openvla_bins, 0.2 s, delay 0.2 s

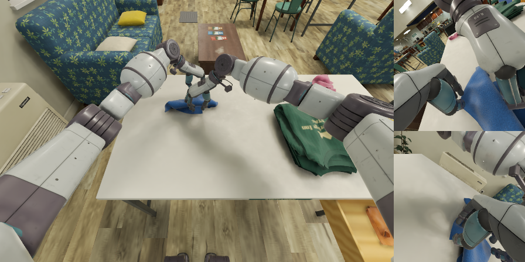R 6 -122 799, -2 58 82, -100 -1 -1, 28, tips 21 34 154, 30 82 155, 6 82 154. L -6 -234 872, 2 57 82, -96 23 -13, 10, tips 22 -43 153, 30 -73 155, 6 -74 154. Base. Head 0 55. Camera 1425, 0 -57 -82

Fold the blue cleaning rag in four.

128 130 131 128 128 128 61 128 128 128 128 128 128 128 128 128 128 131 131 128 128 128 23 128 128 128 128 128 128 128 128 128 128 128 128 128 128
